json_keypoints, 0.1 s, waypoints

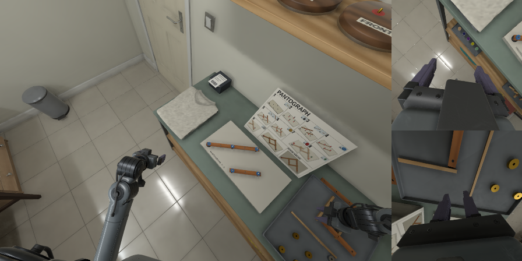R 292 -547 102, 0 0 -100, -96 27 0, 32. L 369 260 163, 47 2 -88, 1 -100 -2, 94. Base. Camera 220 14 865, 42 10 -90, 23 -97 0
{"right": {"points": [292.1, -547.6, 222.3, 317.5, -554.5, 102.3, 267.3, -540.4, 102.2]}, "left": {"points": [312.3, 258.0, 269.2, 369.0, 203.2, 162.3, 368.3, 317.2, 164.3]}, "base": [0.0, 0.0, 0.000]}

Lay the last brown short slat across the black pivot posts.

{"right": {"points": [247.0, -629.1, 220.2, 270.1, -641.5, 100.2, 224.5, -616.2, 100.2]}, "left": {"points": [312.6, 257.7, 269.4, 369.4, 203.0, 162.5, 368.7, 317.0, 164.6]}, "base": [-0.1, -0.1, 0.000]}
